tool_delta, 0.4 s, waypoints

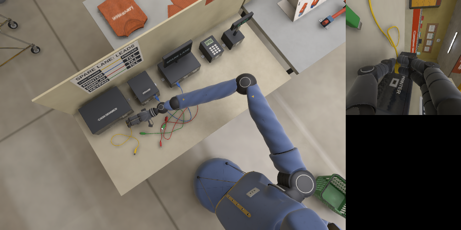R -291 1267 156, -89 25 -38, -24 -97 -9, 2, tips 0 -29 180, 15 -6 165, -15 -2 168. Base. Camera 1339, 1 99 17, 100 -1 0

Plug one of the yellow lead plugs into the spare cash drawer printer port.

R492492495501503502498t500519494i500487490m500487492 B500500500
